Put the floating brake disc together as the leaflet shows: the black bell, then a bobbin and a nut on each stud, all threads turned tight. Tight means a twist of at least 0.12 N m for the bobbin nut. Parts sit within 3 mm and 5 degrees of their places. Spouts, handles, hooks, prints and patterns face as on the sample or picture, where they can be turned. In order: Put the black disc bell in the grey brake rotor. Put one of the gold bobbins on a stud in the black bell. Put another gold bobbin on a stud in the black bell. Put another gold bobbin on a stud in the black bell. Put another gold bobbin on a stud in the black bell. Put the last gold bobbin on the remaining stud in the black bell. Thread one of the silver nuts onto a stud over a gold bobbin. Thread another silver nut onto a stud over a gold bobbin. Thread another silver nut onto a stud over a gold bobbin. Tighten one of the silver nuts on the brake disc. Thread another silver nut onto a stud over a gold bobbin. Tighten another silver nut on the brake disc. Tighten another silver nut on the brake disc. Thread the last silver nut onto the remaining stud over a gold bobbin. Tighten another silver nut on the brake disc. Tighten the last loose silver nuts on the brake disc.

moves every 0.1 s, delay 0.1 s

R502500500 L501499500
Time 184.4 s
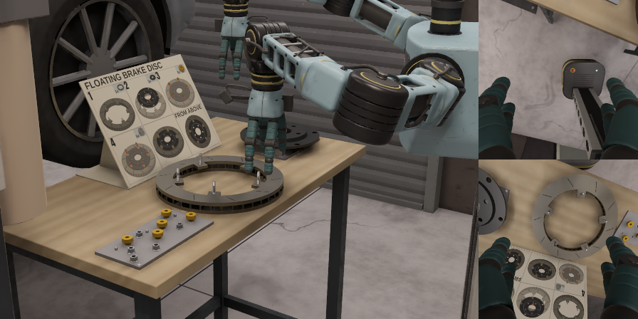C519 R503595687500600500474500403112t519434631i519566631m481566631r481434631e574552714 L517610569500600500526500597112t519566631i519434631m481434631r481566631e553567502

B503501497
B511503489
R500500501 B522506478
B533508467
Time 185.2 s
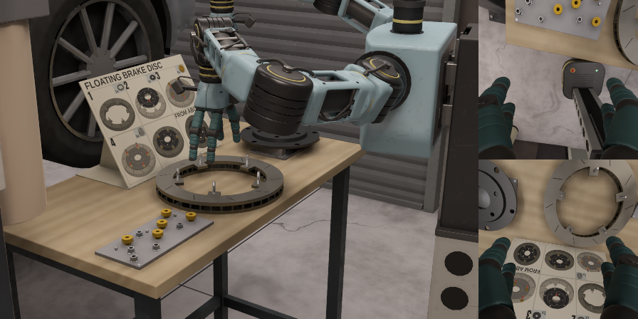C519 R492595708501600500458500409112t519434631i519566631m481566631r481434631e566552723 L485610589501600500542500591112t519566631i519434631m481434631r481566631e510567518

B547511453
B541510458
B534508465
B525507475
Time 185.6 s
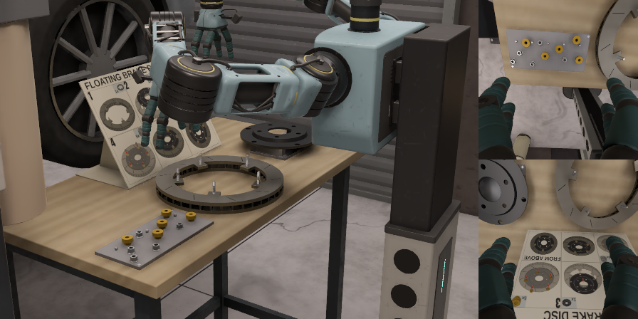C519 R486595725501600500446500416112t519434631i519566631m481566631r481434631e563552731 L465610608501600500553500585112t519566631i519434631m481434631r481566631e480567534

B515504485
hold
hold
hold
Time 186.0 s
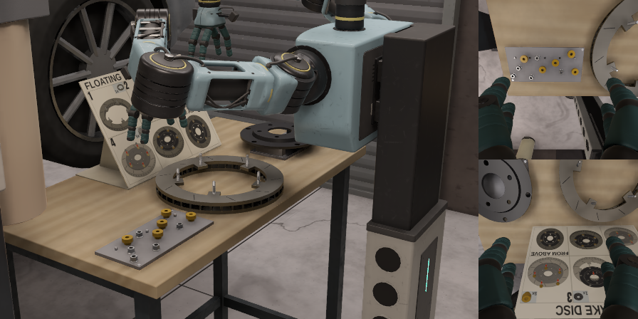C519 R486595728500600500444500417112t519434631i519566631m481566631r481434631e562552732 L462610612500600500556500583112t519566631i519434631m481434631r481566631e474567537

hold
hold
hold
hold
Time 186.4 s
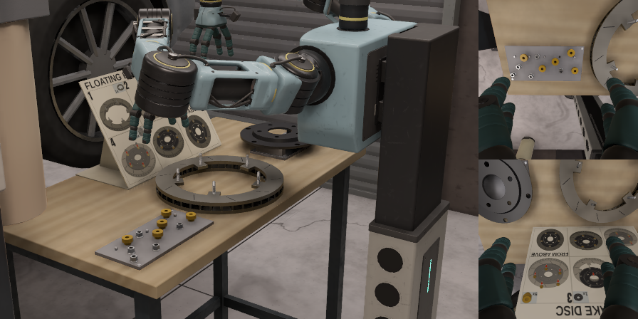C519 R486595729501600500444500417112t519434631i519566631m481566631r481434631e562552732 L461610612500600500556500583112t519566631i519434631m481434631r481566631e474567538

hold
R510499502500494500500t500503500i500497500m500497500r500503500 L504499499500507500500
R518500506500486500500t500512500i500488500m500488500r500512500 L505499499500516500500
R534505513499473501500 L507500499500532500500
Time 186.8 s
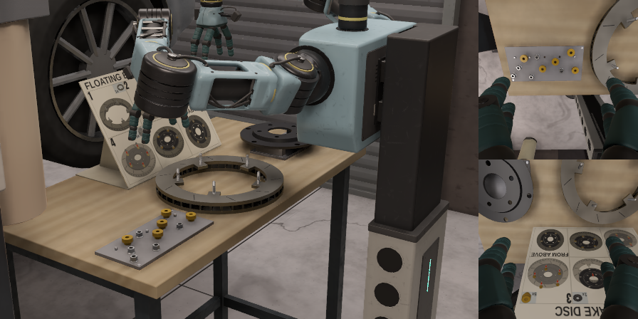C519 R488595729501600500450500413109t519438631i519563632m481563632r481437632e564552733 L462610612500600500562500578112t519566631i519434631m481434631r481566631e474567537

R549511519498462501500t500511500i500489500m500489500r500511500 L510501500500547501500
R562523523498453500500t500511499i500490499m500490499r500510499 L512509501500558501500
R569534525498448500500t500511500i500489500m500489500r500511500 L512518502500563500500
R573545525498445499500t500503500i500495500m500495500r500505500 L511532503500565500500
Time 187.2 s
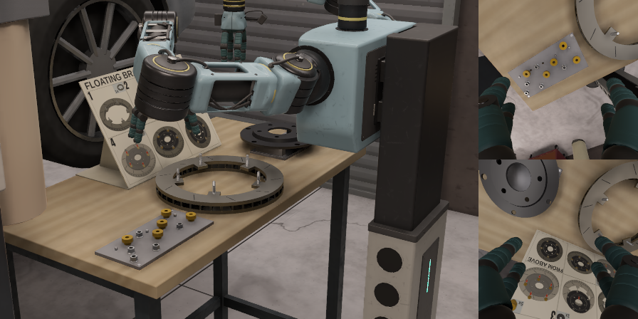C519 R508602736500600498501498400080t519453631i519549631m481549631r481451631e584559742 L465613612500600500597500524112t519566631i519434631m481434631r481566631e474569537

R574551525498444498500t500515500i500476499m500476499r500524499 L509543505500564500500e498506501
R575553525498444498500t500504500i500494500m500494500r500506500 L508548505500556500500
R574554525498446497500t500518498i500475497m500475497r500525497 L507547505500545500500
R565552522498454497500t500495500i500507500m500507500r500493500 L506537503500528500500
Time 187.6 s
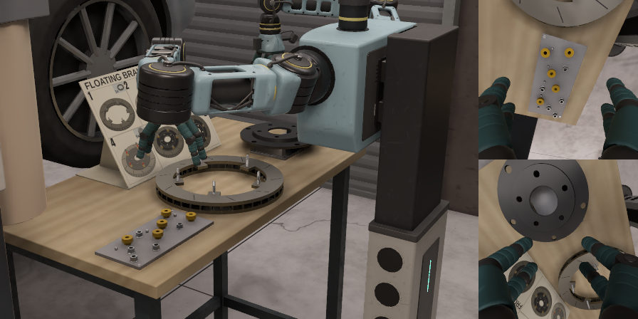C519 R534621746502600496564495424056t519463631i519535631m481535631r481465631e609571743 L468629614500600499589500455112t519566631i519434631m481434631r481566631e473572538

R552548517499464498500m500508500 L504525501501514500500
R533537510500477499500 L501513499501505500500
R517525504500488499500
R506513501
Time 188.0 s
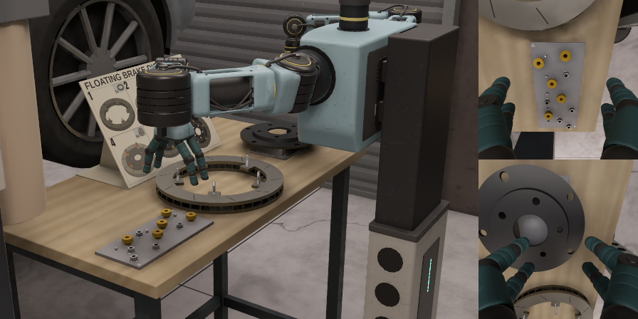C519 R548635750505600496586493450068t519457631i519542632m481542631r481458632e621576740 L469636614500600500583500444112t519566631i519434631m481434631r481566631e472573538

L500500499
hold
R501499499501500500500
hold
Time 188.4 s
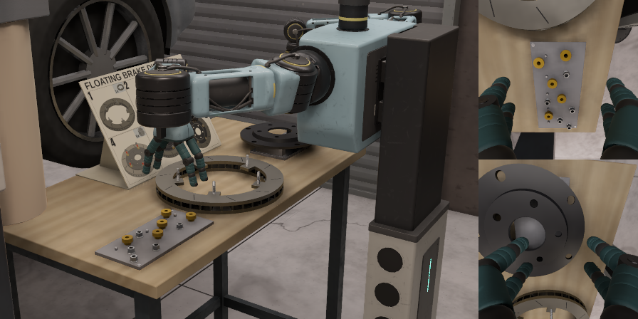C519 R549636750506600496587493450070t519457631i519542631m481542631r481458632e621577740 L469636614500600500583500444112t519566631i519434631m481434631r481566631e472573538

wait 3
R501499499
hold
hold
R500504500 L497503502499507501500t500488500i500512500m500512500r500488500
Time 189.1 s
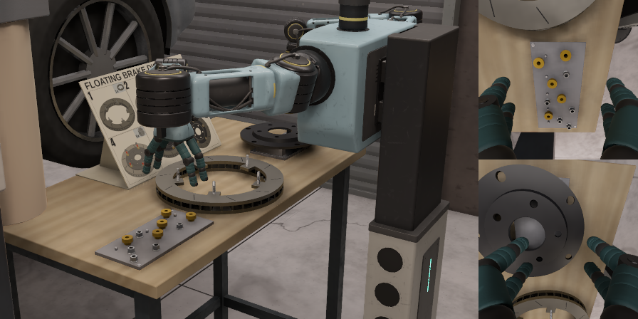C519 R549636750506600497587493451070t519457631i519542631m481542631r481458631e621577740 L469636614500600500583500444112t519566631i519434631m481434631r481566631e472573538

R500511500 L492508506498516502500
R500524501 L484520512497531504500t500489500i500511500m500511500r500489500
R500534500 L478531517496543505500t500489499i500510499m500510499r500490499
R500541500 L477540518496546505500t500489500i500511500m500511500r500489500
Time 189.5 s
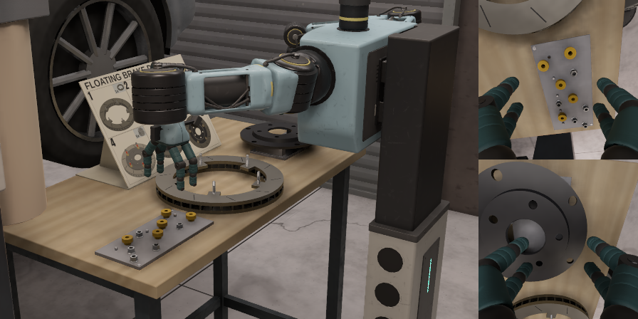C519 R549644751506600497587493450070t519457631i519543631m481542631r481458631e620577740 L464642618496600497561500421090t519552631i519447631m481447631r481553631e468574544

R500541499 L481543516497540505500t500489500i500511500m500511500r500489500e486507526
R501533499 L488536510499527504500t500488500i500512500m500512500r500488500
R502522498 L495525504500514503500t500488500i500511500m500511500r500489500
R502511498 L499513500t500488500i500511500m500511500r500489500
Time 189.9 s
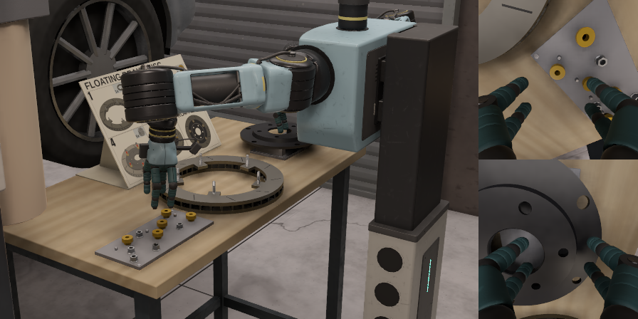C519 R548656751506600497587493451070t519457631i519543631m481542631r481457631e618579741 L458656623490599497527499404062t519538631i519460631m481460631r481540631e465576552

Lt500488500i500512500m500512500r500488500
Lt500495500i500512500m500512500r500488500
Lt500495500i500505500m500505500r500495500
L500499500500501500500i500505500m500505500r500495500
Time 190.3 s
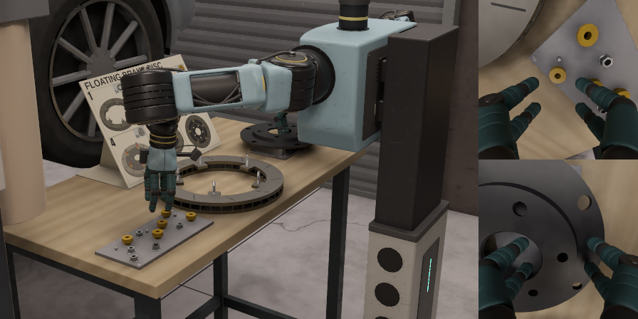C519 R549658750506600497587493450070t519457631i519543631m481542631r481457631e617579741 L458657623490599497526500403040t519528631i519471631m481471631r481529631e465577552

Lt500492499i500510498m500510498r500490498
Lt500499500i500502500m500502500r500498500
Rt500505500i500495500m500495500r500505500 Li500501500m500501500r500499500
R500499500499499500500t500511500i500489500m500488500r500511500 L501500499
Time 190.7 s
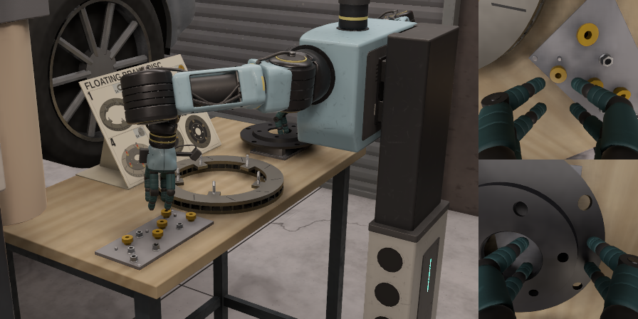C519 R549657750506600497587493450069t519457631i519542631m481542631r481458632e618579741 L458657623490599497525500403032t519524631i519476631m481476631r481524631e465577552

R500500500499498500500t500511500
Rt500512500i500488500m500488500r500511500
R500500499500500500500t500512500i500488500m500489500r500512500
R500499499t500512497i500482495m500482495r500519495
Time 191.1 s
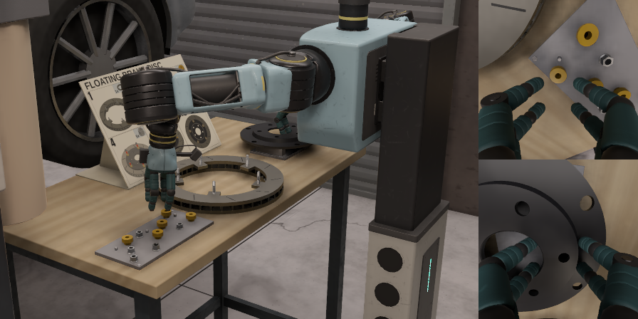C519 R548658751506600496587493452045t518470632i519531632m481530632r481469632e617579741 L458657623490599497525500403034t519526631i519475631m481475631r481525631e465577552

Rt500522492i500465486m500465486r500536486
Rt500531486i500452473m500452473r500547474
R501498500501501500500
R500495500i500455475m500454474r500545475
R500490498
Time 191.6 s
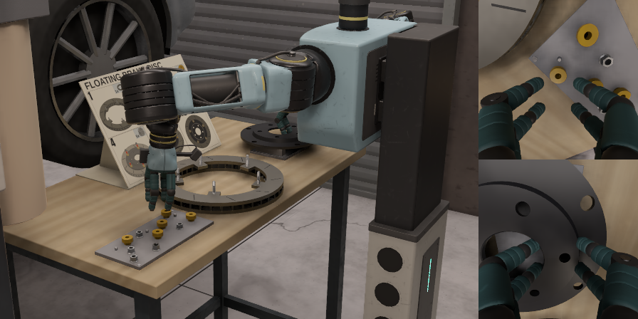C519 R548658751507600496587492451040t517472630i519528631m481528631r481472631e617579741 L458657623490599497525500403034t519526631i519475631m481475631r481525631e465577552

R498481494500501501500t501529488
R495473487500502501500
R487470473501504501500i500457476m500457476r500543476
R480474460501506500500t501486508i500522511m500519509r500483508
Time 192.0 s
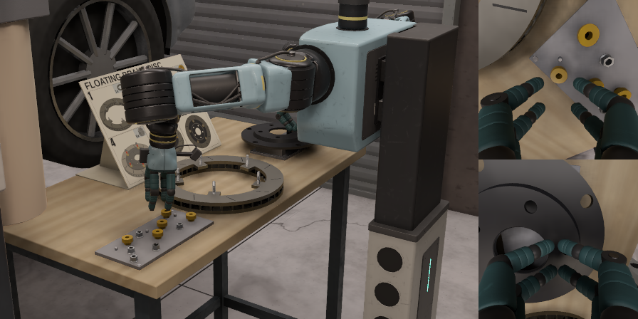C519 R547651748506600496586493449000t518491624i519501620m481504622r481494623e617578741 L458657623490599497525500403034t519526631i519475631m481475631r481525631e465577552

R475481452500508500500t500486507i500522511
R482490464
R491497481t500494502
hold
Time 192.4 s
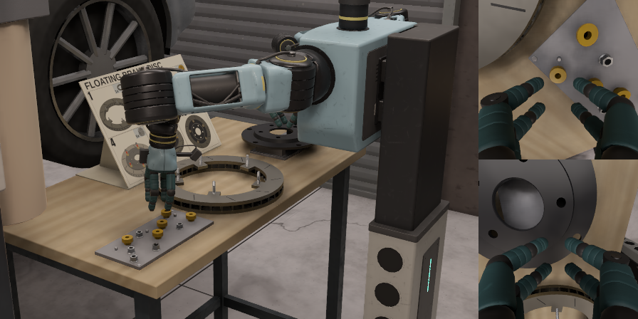C519 R539645735506600497582493443026t518478631i519520630m481520631r481480631e611577743 L458657623490599497525500403034t519526631i519475631m481475631r481525631e465577552

R501500498500501501500r500498500
hold
hold
hold
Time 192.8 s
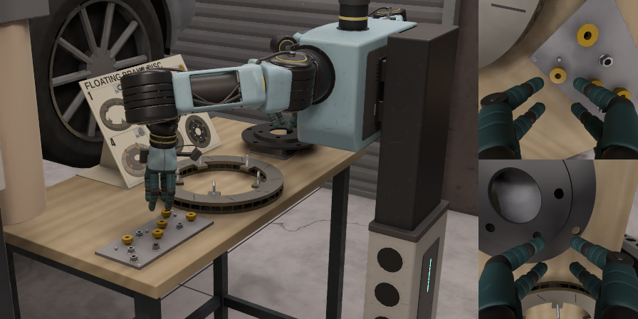C519 R539645734505600496581494442029t518477631i519522631m481523631r481477631e612577743 L458657623490599497525500403034t519526631i519475631m481475631r481525631e465577552

R502499502t500492500i500508500m500508500r500492500
R505500506500499500500t500482500i500519500m500518500r500482500
R509500512500497500500
R512501517500496500500i500513500
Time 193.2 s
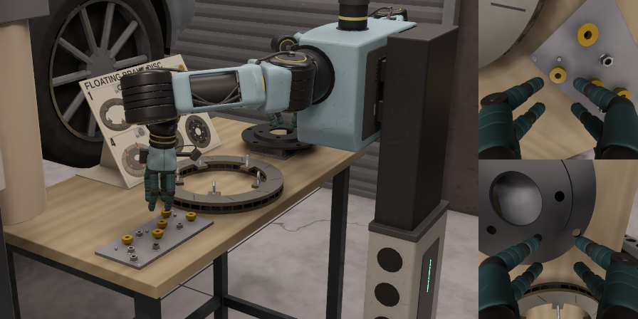C519 R540645736505600496582494443056t518463631i519535631m481535632r481465631e613577742 L458657623490599497525500403034t519526631i519475631m481475631r481525631e465577552

R515502521500496500500
R516504523500496499500
R516505523500496499500
R515507521500496499500m500501500
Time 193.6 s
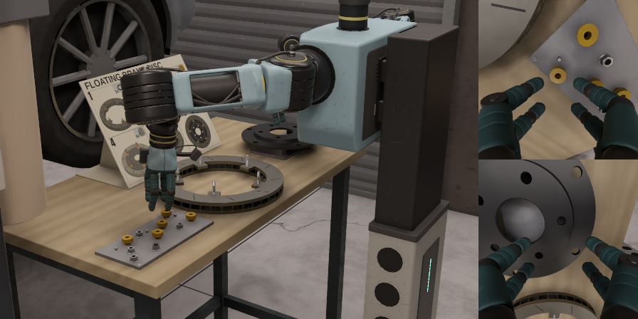C519 R546646744506600496585493448066t518459631i519541631m481540631r481460631e618578741 L458657623490599497525500403034t519526631i519475631m481475631r481525631e465577552

R512510517501497500500
R508512512501497500500
R505514506
R502515501
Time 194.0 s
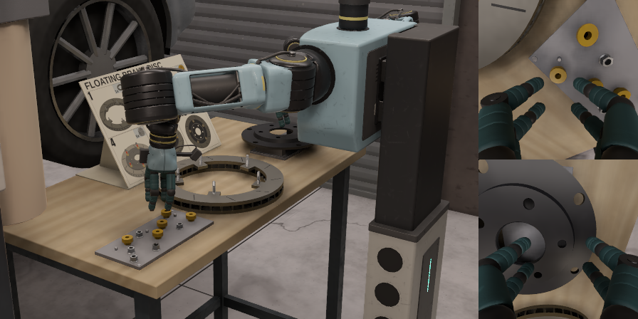C519 R549651749506600496587493451066t518459631i519541631m481541631r481459631e619579740 L458657623490599497525500403034t519526631i519475631m481475631r481525631e465577552

R501516499
R500515499
R501512499
R501509499
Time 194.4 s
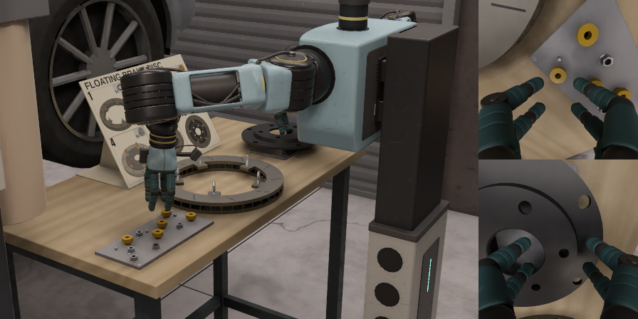C519 R549656749506600497587493451066t518459631i519541631m481541631r481459631e618579741 L458657623490599497525500403034t519526631i519475631m481475631r481525631e465577552

hold
hold
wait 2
R500500499500499500500t500512500i500488500m500488500r500512500
hold
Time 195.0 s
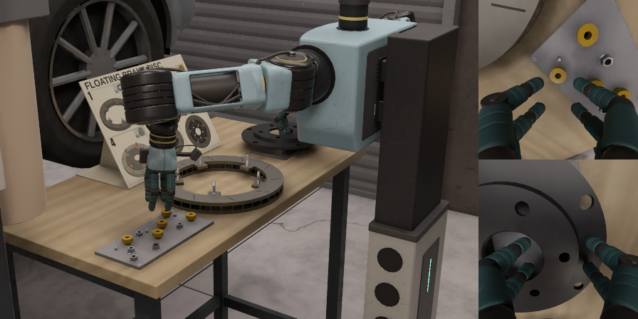C519 R549658749506600497587493451065t518459631i519541631m481541631r481460631e618580741 L458657623490599497525500403034t519526631i519475631m481475631r481525631e465577552

Rt500512500i500489500m500488500r500512500
Rt500504500i500492500m500492500r500508500
Rt500512497i500481495m500482495r500519495
Rt500524491i500463485m500464485r500537485
R500499500500501500500t500533485i500452474m500452474r500548474
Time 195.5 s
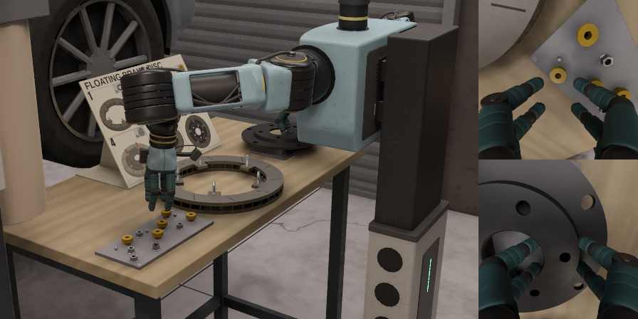C519 R549658749506600497587493451042t518472631i519529631m481529631r481471631e618580741 L458657623490599497525500403034t519526631i519475631m481475631r481525631e465577552

hold
hold
R501499499t501530487r500545475
hold
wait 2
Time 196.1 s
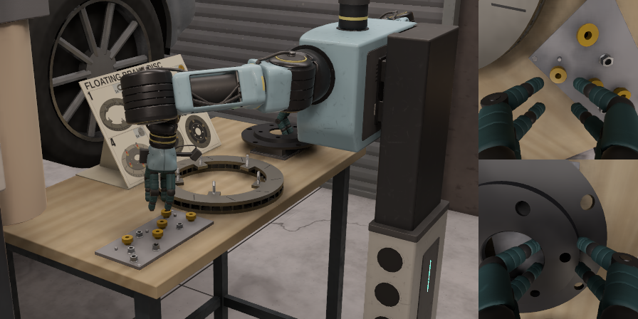C519 R549658749507600496587492451040t517473630i519529631m481529631r481472631e618580741 L458657623490599497525500403034t519526631i519475631m481475631r481525631e465577552

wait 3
R501497499
R501495498
R501492498501500502500
R501489499
R501486499502500503500
R500485498502500503500
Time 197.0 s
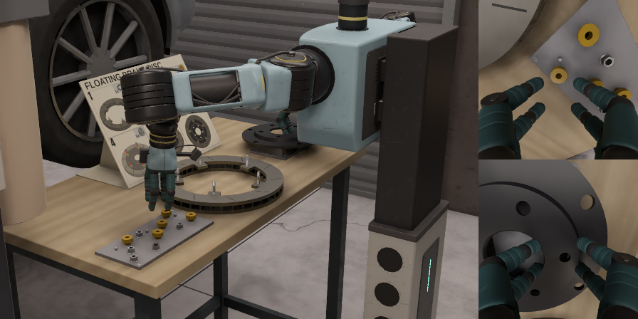C519 R549656749506600496587493450040t517473630i519529631m481529631r481472631e619579740 L458657623490599497525500403034t519526631i519475631m481475631r481525631e465577552

R500486498502500503500
hold
hold
hold
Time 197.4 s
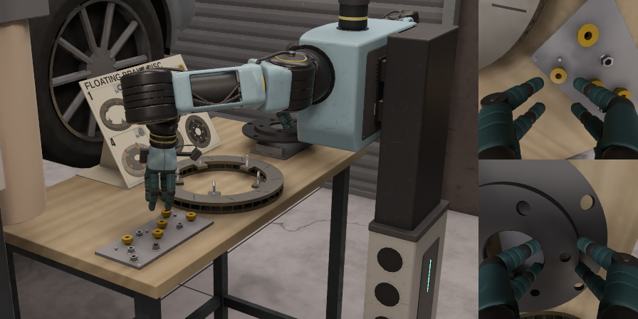C519 R549653749505600498587495450040t517473630i519529631m481529631r481472631e620579740 L458657623490599497525500403034t519526631i519475631m481475631r481525631e465577552

hold
R500496498501500502500
R498494495
R495491490501502502500t502529488i499454475m499454474r499545475
R489485479501504502500i499454475m499454474r499545475
R482479465501506502500i499454475m499454474r499545475
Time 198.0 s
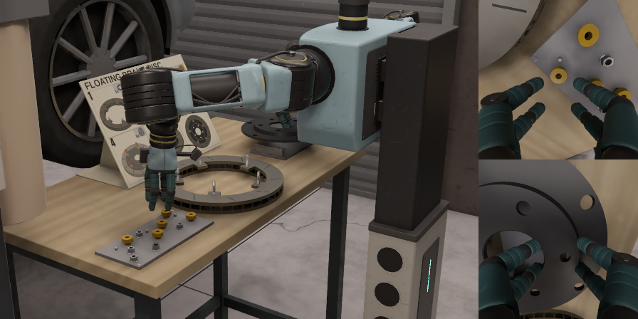C519 R548652747504600498586495449040t517473630i519529631m481529631r481472631e620579740 L458657623490599497525500403034t519526631i519475631m481475631r481525631e465577552

R475477453501507502500i499454474m499454474r499545475
R472480446501508501500i499454474m499454474r499545475e468495511
R470485443501509501500i499454474m499454474r499545475e459494510
R469491443501510501500i499454475m499454474r499545475e453495509
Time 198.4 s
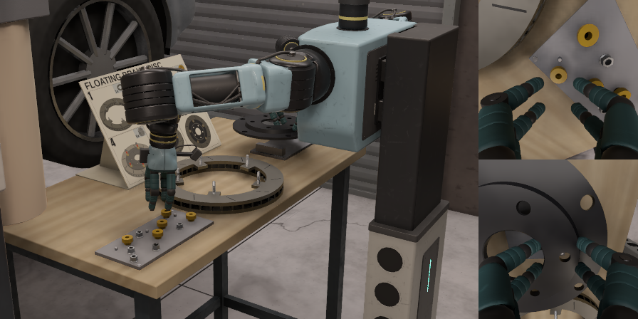C519 R539645731504600498581496442040t517473630i519529631m481529631r481472631e610577743 L458657623490599497525500403034t519526631i519475631m481475631r481525631e465577552

R469495443501510502500i499454475m499454474r499545475e449498507
R470497442500510502500i499454475m499454474r499545475e445499503
R470497442500509502500i498454475m498454474r498545475e442500499
R470497442500509502500i498454475m498454474r498545475e440500494
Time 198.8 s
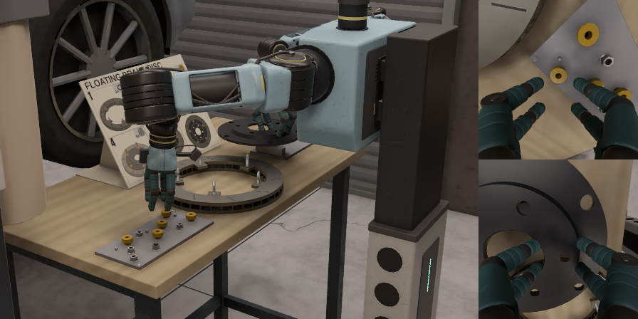C519 R527644711504600498573496432040t517473630i519529631m481529631r481472631e591577745 L458657623490599497525500403034t519526631i519475631m481475631r481525631e465577552

R470497442500510502500i498454475m498454474r498545475e438501489
R470497443500510502500i498454475m498454474r498545475e438501484
R470498443501510501500i498454475m498454474r498545475e439502478
R469497443501510502500i498454475m498454474r498545475e440502473
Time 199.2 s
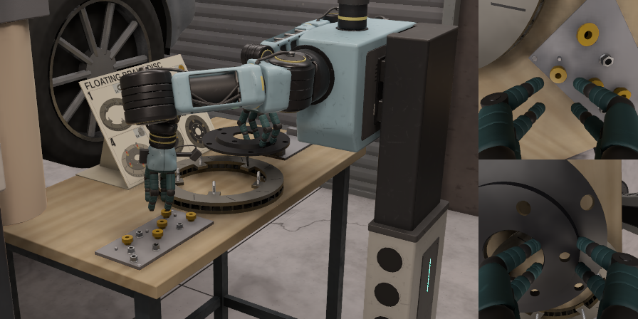C519 R516644691504600498564496424040t517473630i519529631m481529631r481472631e569577740 L458657623490599497525500403034t519526631i519475631m481475631r481525631e465577552

R469497443501510502500i498454475m498454474r498545475e444502469
R470497444500509502500i498454475m498454474r498545475e448502465
R474497449500508501500i498454475m498454474r498545475
R478498457500507501500i498454475m498454474r498545475
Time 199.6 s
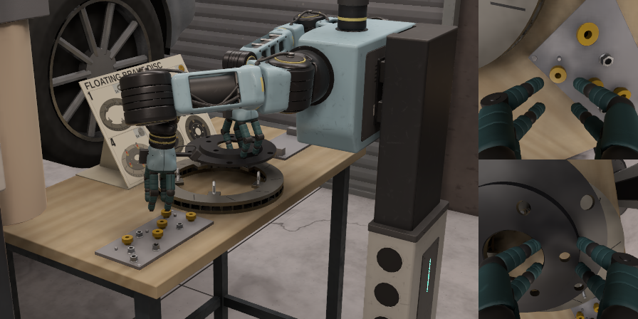C519 R504644671504600498555496416040t517473630i519529631m481529631r481472631e549579729 L458657623490599497525500403034t519526631i519475631m481475631r481525631e465577552

R485499470501505502500i498454475m498454474r498545475
R492502484501503502500i498454475m498454474r498545475
R497502494i498454475m498454474r498545475
Ri498454475m498454474r498545475
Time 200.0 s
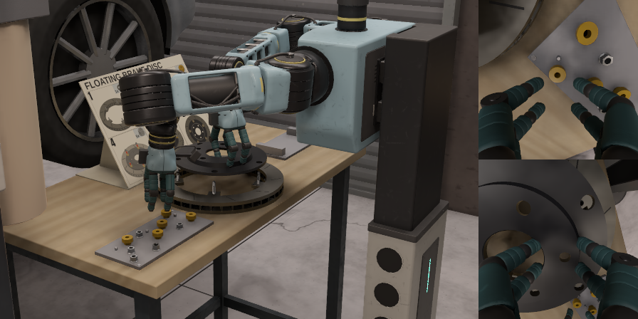C519 R499646661503600497550496413040t517473630i519529631m481529631r481472631e543580723 L458657623490599497525500403034t519526631i519475631m481475631r481525631e465577552

Ri498454474m498454474r498545474
Ri498454474m498454474r498545474
Ri498454474m498454474r498545474
Ri498454474m498454474r498545474
R502497500502500501500i498454474m498454474r498545474
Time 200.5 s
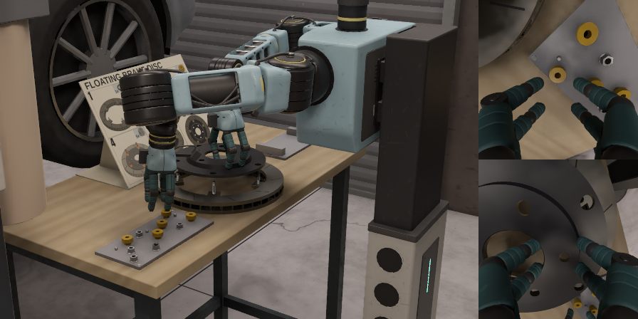C519 R499646661503600497550496413040t517473630i519529631m481529631r481472631e543580723 L458657623490599497525500403034t519526631i519475631m481475631r481525631e465577552

R502498501i498454474m498454474r498545474
R502499502i498454474m498454474r498545474
R502501502501500500500i498454474m498454474r498545474
R502503502t502529488i498454474m498454474r498545474
R502504501i497454474m498454474r498545474
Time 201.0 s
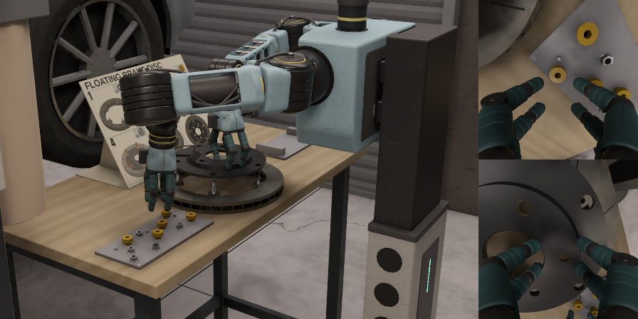C519 R499647661504600497550496413040t517473630i519529631m481529631r481472631e543581723 L458657623490599497525500403034t519526631i519475631m481475631r481525631e465577552

R502505501i497454474m497454474r497545474
R502506500i497454474m497454474r497545474
R502508500i497454474m497454474r497545474
R502511500i497454474m497454474r497545474
